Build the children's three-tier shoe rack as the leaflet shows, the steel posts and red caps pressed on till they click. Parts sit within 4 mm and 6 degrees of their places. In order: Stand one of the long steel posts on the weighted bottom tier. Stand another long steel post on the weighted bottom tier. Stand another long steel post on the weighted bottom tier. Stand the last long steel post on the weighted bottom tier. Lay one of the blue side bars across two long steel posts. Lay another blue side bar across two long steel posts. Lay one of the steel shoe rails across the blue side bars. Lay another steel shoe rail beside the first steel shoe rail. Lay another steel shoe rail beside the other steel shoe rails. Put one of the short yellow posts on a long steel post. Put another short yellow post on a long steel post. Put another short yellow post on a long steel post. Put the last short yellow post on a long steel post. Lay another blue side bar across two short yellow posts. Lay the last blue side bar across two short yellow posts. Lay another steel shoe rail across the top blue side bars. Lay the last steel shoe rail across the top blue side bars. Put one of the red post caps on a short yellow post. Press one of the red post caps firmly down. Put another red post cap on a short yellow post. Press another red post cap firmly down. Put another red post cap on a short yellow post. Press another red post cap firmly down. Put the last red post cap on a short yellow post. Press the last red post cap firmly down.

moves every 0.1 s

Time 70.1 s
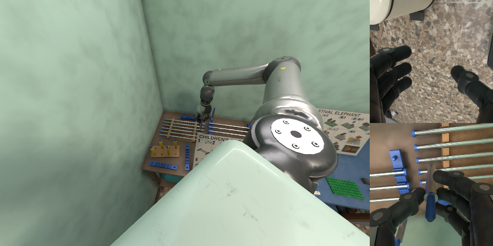C552 R536661387500600499402500518011t500485645i523511646m500513644r477504644e587553349 L481770133502591458526540588050t500534645i523467647m500467647r477467647e456633177 E459552

R544498481500499500500
R537500484
R526502487
R517503491
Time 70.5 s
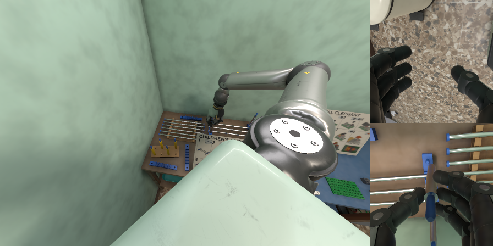C552 R551661380499600499401499517011t500485645i523511646m500513644r477504644e600552340 L481770133502591458526540588050t500534645i523467647m500467647r477467647e455633178 E459552

R508502496
hold
R499499499
hold
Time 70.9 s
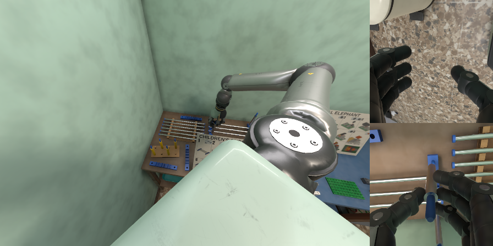C552 R554662379499600499401500517011t500485645i523511646m500513644r477504644e602552338 L481770133502591458526540588050t500534645i523467647m500467647r477467647e455633178 E459552

hold
hold
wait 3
R497502498500500499500
R495505498
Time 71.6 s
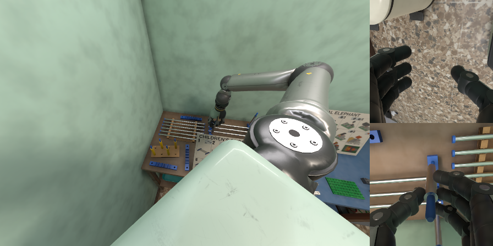C552 R553663379500600499401500517011t500485645i523511646m500513644r477504644e601552339 L481770133502591458526540588050t500534645i523467647m500467647r477467647e455633178 E459552

R495506499500500499500
R497506499500500499500
R498506499
R499506499
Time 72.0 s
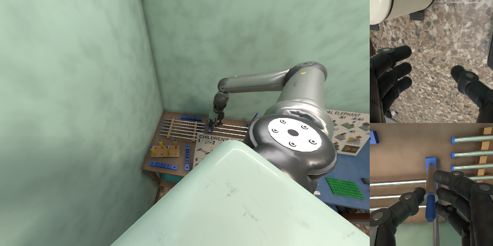C552 R552666379501600499401501517011t500485645i523511646m500513644r477504644e599553341 L481770133502591458526540588050t500534645i523467647m500467647r477467647e456633178 E459552

R500506498
R500507498
R500508499
R500508499
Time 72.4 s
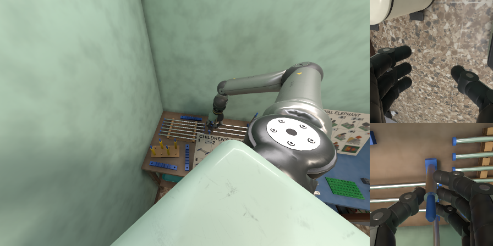C552 R552670379501600499401501517011t500485645i523511646m500513644r477504644e597554342 L481770133502591458526540588050t500534645i523467647m500467647r477467647e455633178 E459552

R500505499
hold
hold
hold
Rt500499500m500489496
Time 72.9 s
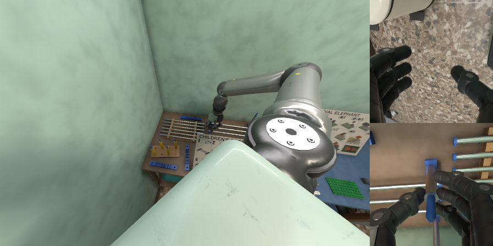C552 R553671379501600499401501517011t500485645i523511646m500513644r477504644e597554342 L481770133502591458526540588050t500534645i523467647m500467647r477467647e456633178 E459552

R499501499t500499500m500499500
R500506499i500501500m500501500r500501500
R502513499
R502520499501500501500t500501500i500502500m500501500r500502500
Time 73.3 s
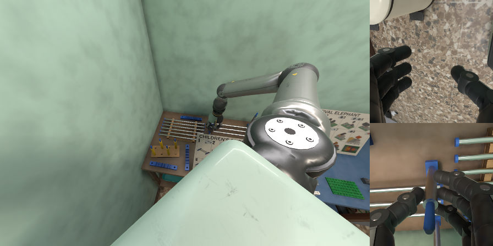C552 R553675379501600499401501517015t500482645i523512646m500515645r477505644e596555343 L481770133502591458526540588050t500534645i523467647m500467647r477467647e456633178 E459552

R500523499t500500499i500502500m500501500r500502500e492504506
R500518498501500501500t500496499i500506500m500505500r500506500e492503506
R499511500t500492499i500509500m500511501r500513501
R499508498t500493500i500508501r500514502
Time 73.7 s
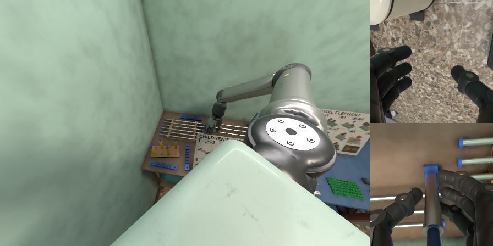C552 R553682379500600500401500517026t500478645i523518646m500522645r477513645e593556345 L481769133502591458526540588050t500534645i523467647m500467647r477467647e454633177 E459552

R500506498t500496500m500506501r500511502
R500506499t500499500m500501501r500506501
R500507499m500499501
R501510498m500498500
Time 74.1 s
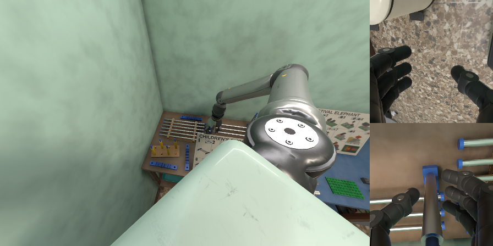C552 R553684380500600500401500517031t500476645i523521647m500525646r477521646e592557347 L481770133502591458526540588050t500534645i523467647m500467647r477467647e455633178 E459552

R501513498m500497500r500501500
hold
hold
R502513499
hold
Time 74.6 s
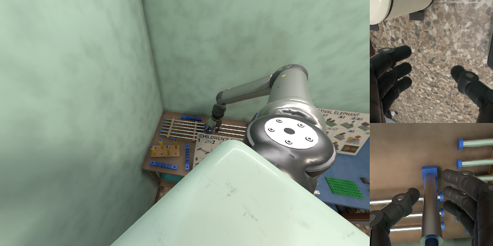C552 R553684380499600501401499517029t500476645i523521647m500522646r477522646e592558347 L482770134502591459526540588050t500534645i523467647m500467647r477467647e455633179 E459552

R502512499t500498500i500503500m500502500r500502500
R502508499t500495500i500506500m500506500r500506500
R502502499t500491500i500509500m500509500r500509500
R501497499t500489500i500511500m500511500r500511500
R501491499t500488500i500512500m500511500r500512500
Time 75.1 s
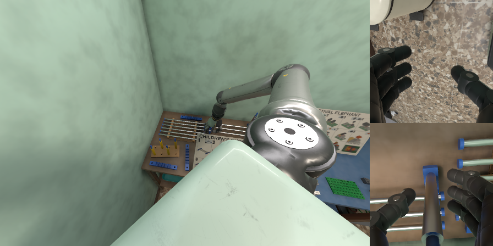C552 R553683379500600500401500517044t500469645i523530647m500530646r477530647e592557346 L481769133502591458526540588050t500534645i523467647m500467647r477467647e454633177 E459552

R500484499t500488500i500512500m500512500r500512500
R500480498t500487500i500512500m500512500r500512500
R499479498t500487500i500512500m500512500r500512500
R500480499t500487500i500512500m500512500r500512500
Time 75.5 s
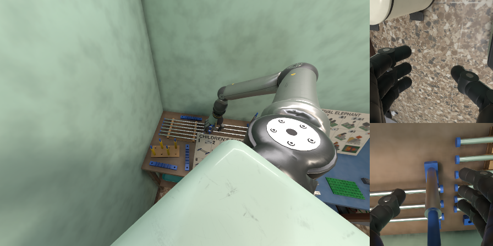C552 R553676379500600500401500517071t500455645i523544647m500544647r477544647e596555343 L481769133502591458526540588050t500534645i523467647m500467647r477467647e454633177 E459552

R499479500t500487500i500512500m500512500r500512500
R500478500t500487500i500512500m500512500r500512500
R499475501t500487500i500512500m500512500r500511500
R497475502t500488500i500511500m500511500r500511500
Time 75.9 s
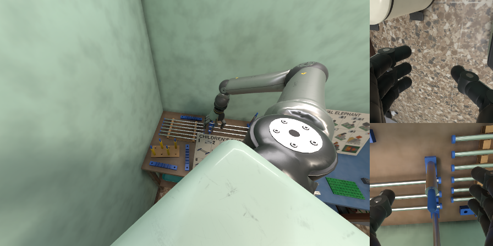C552 R553666379500600500401500517100t500441645i523558647m500558647r477558647e600553340 L481769133502591458526540588050t500534645i523467647m500467647r477467647e454633177 E459552

R491482508501500500500t500491500
R487492515503501499500
R482502521504501499500
R479509524504501499500
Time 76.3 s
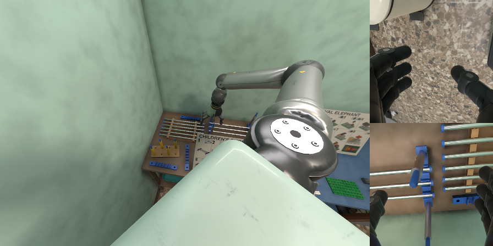C552 R548662386500600504402500518115t500433645i523565647m500565647r477566647e596553343 L481769133502591458526540588050t500534645i523467647m500467647r477467647e454633178 E459552

R478512525504501499500e473501519
R478513525505501500500
R479513525507501500500
R480514524507502499500
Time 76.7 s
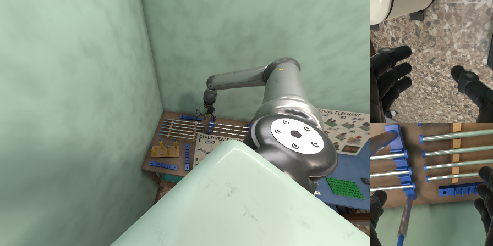C552 R539669398501599511402499519116t500432645i523565647m500565647r477566647e584554351 L481769133502591458526540588050t500534645i523467647m500467647r477467647e455633177 E459552

R479514524507502499500
R479514524506501499500
R480514523506501499500
R481513522506502500500
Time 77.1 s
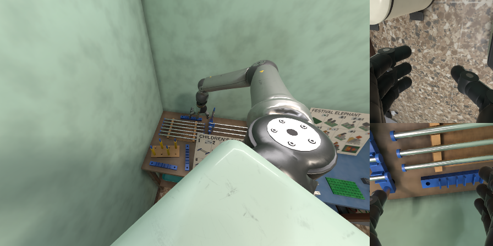C552 R530675409504598520402499521116t500432645i523565647m500565647r477566647e571559356 L481769133502591458526540588050t500534645i523467647m500467647r477467647e455633177 E459552

R482513521505501500500
R483513520505501499500
R485511517504501499500
R487510514503501500500
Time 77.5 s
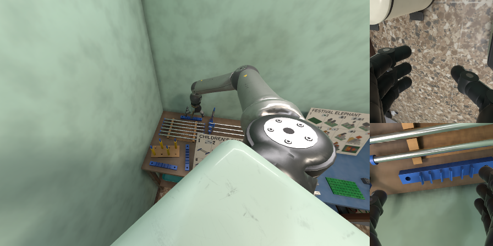C552 R522681419505597526403499523116t500432645i523565647m500565647r477566647e559565358 L482769133502591458526540588050t500534645i523467647m500467647r477467647e455633177 E459552

R490508512503500500500
R492507509
R494506506
R495505505501501500500
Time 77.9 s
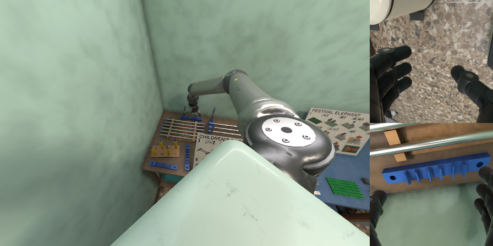C552 R519685424505596528403498523116t500432645i523565647m500565647r477566647e552569358 L482769133502591458526540588050t500534645i523467647m500467647r477467647e455633177 E459552

R497502502
R499500499501500500500
hold
hold
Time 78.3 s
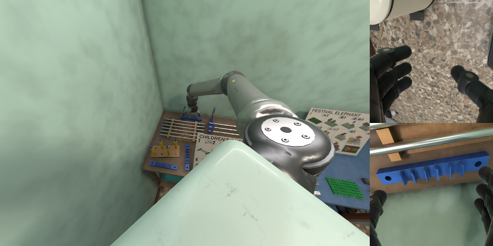C552 R518686424505596529403498524116t500432645i523565647m500565647r477566647e551570358 L482769133502591458526540588050t500534645i523467647m500467647r477467647e455633177 E459552

hold
R500506501500499500500
R500514502
R500519500e484513497
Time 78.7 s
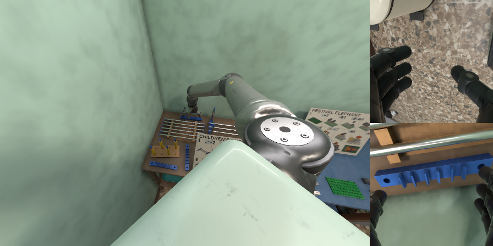C552 R518689425505596529403498523116t500432645i523565647m500565647r477566647e548573358 L482769133502591458526540588050t500534645i523467647m500467647r477467647e455633177 E459552

R499520499
R499516499
R500510498
R500504499
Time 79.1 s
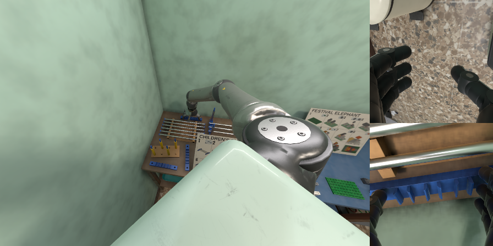C552 R518697425505596529403498523116t500432645i523565647m500565647r477566647e543578356 L482770133502591458526540588050t500534645i523467647m500467647r477467647e456633177 E459552

R500500498500499500500
Rt500501500
hold
Rt500503500m500499500r500499500
Rt500506500i500496500m500495500r500496500
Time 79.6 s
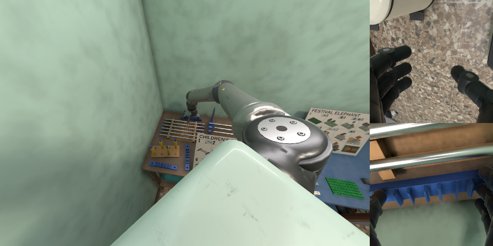C552 R518697425505596529403499522116t500432645i523565647m500565647r477566647e543578356 L482770133502591458526540588050t500534645i523467647m500467647r477467647e456633178 E459552

Rt500509500i500493500m500492500r500492500
Rt500511500i500490499m500491499r500490499
Ri500497499m500501499r500496499
Rt500502500i500497499m500503500r500496500
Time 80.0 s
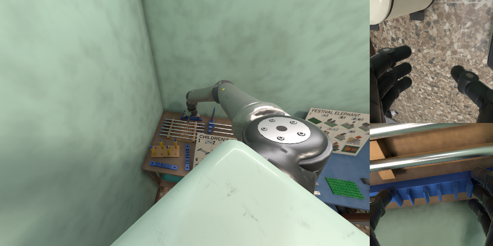C552 R518697425505596529403499522102t500440645i523556647m500559646r477556646e543578356 L482770133502591458526540588050t500534645i523467647m500467647r477467647e456633178 E459552

Rt500501500i500498500
Rt500501500
Rt500511502i500493501m500490501r500493501
Rt500526501i500486501m500482502r500486501
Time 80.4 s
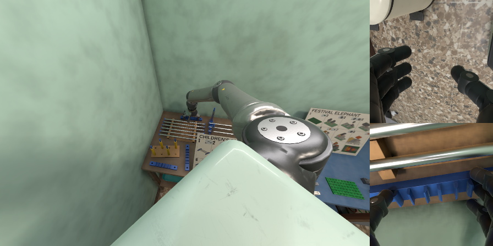C552 R518697425505596529403499522102t500442645i523554647m500561647r477553647e543578356 L482770133502591458526540588050t500534645i523467647m500467647r477467647e456633178 E459552

Rt500534498i500482500m500478501r500481500
Rt500527499i500488500m500481501r500488500
R499499500t500520498i500494499r500493499
R499492500t500511499i500502499m500480501r500501499
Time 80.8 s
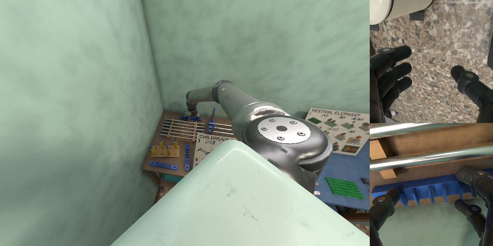C552 R518697425506596529403499522097t500450646i523538647m500565645r477538647e543578356 L482770133502591458526540588050t500534645i523467647m500467647r477467647e456633178 E459552

R500481499501501501500t500505500i500505500m500482502r500505500
R502469498501504501500t500502500i500507500m500483502r500507500
R505460496500507500500t500501500i500506500m500486502r500507500
R511453491500512500500t500501500i500505500
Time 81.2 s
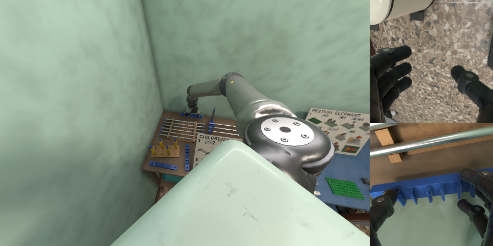C552 R519686425507595529404498528098t500446645i523544647m500562646r477543647e551570358 L482770133502591458526540588050t500534645i523467647m500467647r477467647e456633177 E459552

R519449486499518500500t500501500i500504500m500489501r500504500e532468502
R528451481499525500500t500502500m500491501e532472499
R533457477499530500500t500502500i500502500r500502500e531479496
R536465475499533500500
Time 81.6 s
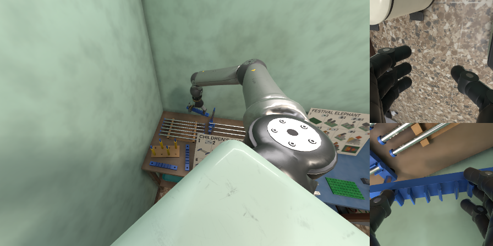C552 R530665417515596525420497559099t500443645i523548647m500559646r477547647e566558358 L482770133502591458526540588050t500534645i523467647m500467647r477467647e456633177 E459552

R537471474499534499500m500493501r500501500
R537475474499535499500t500503500i500501500r500501500
R538478474499535500500m500494501
R540478473499534500500r500501500
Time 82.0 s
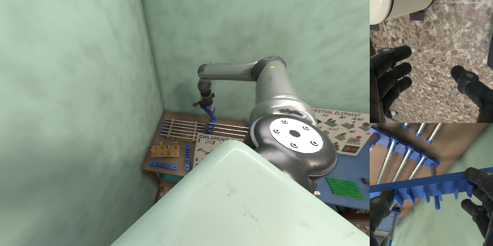C552 R547654406525596514460497592099t500442644i523549647m500559646r477547647e578554354 L482770133502591458526540588050t500534645i523467647m500467647r477467647e456633177 E459552

R539478473499531499500t500503501i500501500
R535479477499525499500e523487490
R529483480499518500500e519482490
R521487484500512500500e514483491 Le500500500
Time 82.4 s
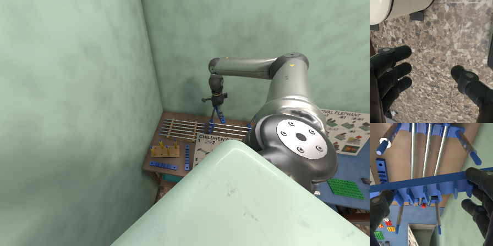C552 R561646396528596503497498600099t500442645i523549647m500558646r477548647e589549348 L481770133502591458526540588050t500534645i523467647m500467647r477467647e457633178 E459552

R516491488500508499500t500503500e509488493
R509494492e505494496
hold
R500499498499501500500
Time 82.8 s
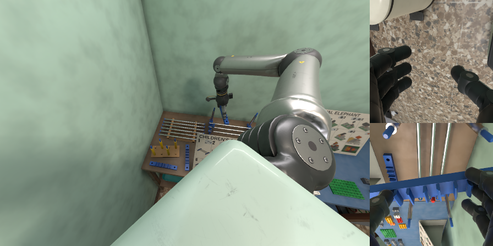C552 R566644392529596501504498600099t500442645i523549647m500558646r477548647e592545346 L481770133502591458526540588050t500534645i523467647m500467647r477467647e456633178 E459552

R500499499
R500498499500500500500
hold
B498498493
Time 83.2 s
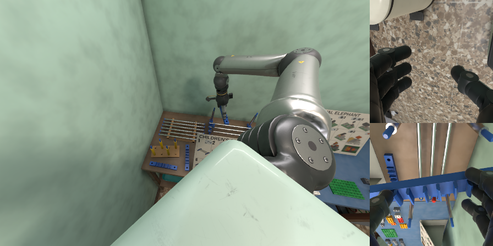C552 R566644392529596500505498600099t500442644i523549647m500558646r477548647e592545346 L481770133502591458526540588050t500534645i523467647m500467647r477467647e456633177 E459552

B494494477
B489490460
B486488450
B486488449
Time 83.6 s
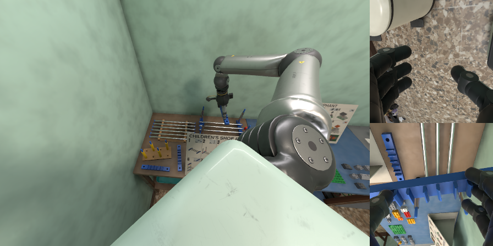C552 R567643392529596500505498600099t500442644i523549647m500558646r477548647e593545346 L482770132502591458526540588050t500534645i523467647m500467647r477467647e457633177 E459552

B489489457
B493493474
hold
hold
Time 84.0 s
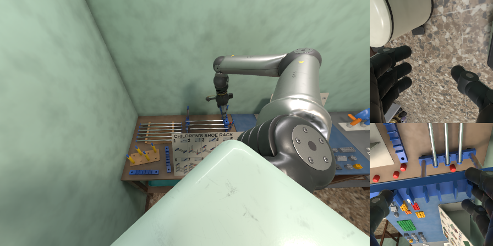C552 R565644392528596500505498600099t500442644i523549647m500558646r477548647e590545346 L480770133502591458525540588050t500534645i523467647m500467647r477467647e454633177 E459552

hold
hold
hold
hold
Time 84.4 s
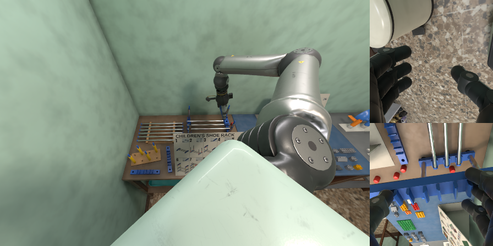C552 R566644392529596500505498600099t500442644i523549647m500558646r477548647e592545346 L481770133502591458526540588050t500534645i523467647m500467647r477467647e456633178 E459552

hold
hold
hold
R507500503
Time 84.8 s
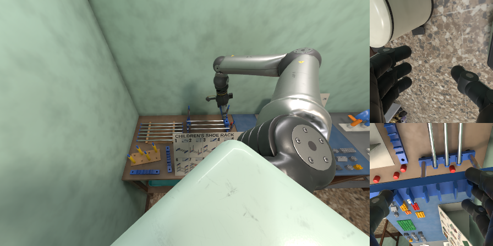C552 R566643392529596500505498600099t500442644i523549647m500558646r477548647e592545346 L481770133502591458526540588050t500534645i523467647m500467647r477467647e456633178 E459552

R517502508
R528504514
R535505518
R535506518501501500500
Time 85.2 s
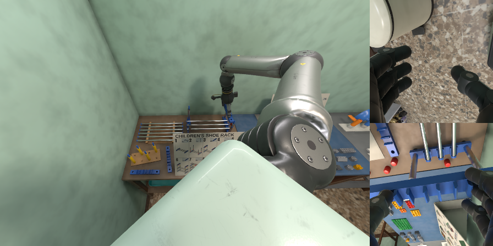C552 R575645397529596500505499600099t500442644i523549647m500558646r477548647e594547345 L481770133502591458526540588050t500534645i523467647m500467647r477467647e456633178 E459552

R530506516
R521506511501500499500
R512506506
R505503502
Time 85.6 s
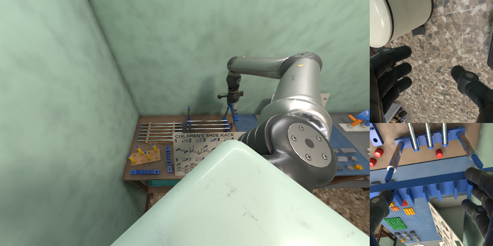C552 R587649404529596500506498600099t500442644i523549647m500558646r477548647e593548345 L481770133502591458526540588050t500534645i523467647m500467647r477467647e456633177 E459552

hold
hold
hold
hold
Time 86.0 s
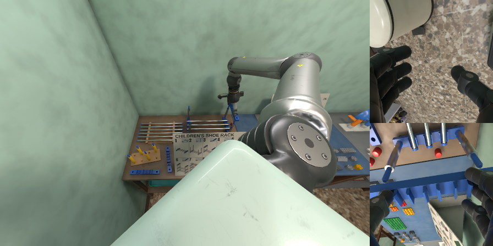C552 R588649404529596500506498600099t500442644i523549647m500558646r477548647e593548345 L481770133502591458526540588050t500534645i523467647m500467647r477467647e456633177 E459552

R498502499
R497505498499501500500
R497506498
R498506499
